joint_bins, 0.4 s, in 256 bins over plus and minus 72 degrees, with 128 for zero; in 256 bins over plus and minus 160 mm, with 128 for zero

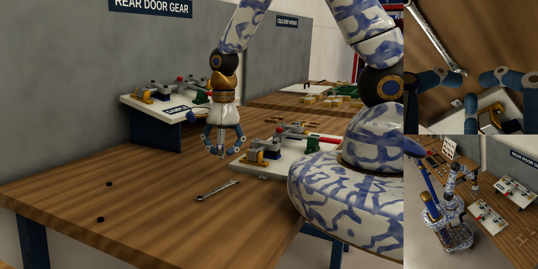R joints -12 24 -10 125 8 31 61, 430 15 72, 1 -1 -100, 41 -91 1, 24, tips 0 -20 133, 18 10 133, -17 10 133. Torso joints 578. Base. Camera -4 796 376, 52 -81 -26, -84 -54 0

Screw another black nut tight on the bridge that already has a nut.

116 139 139 111 120 133 118 43 128 128 128 128 128 128 128 128 128 128 128 128 128
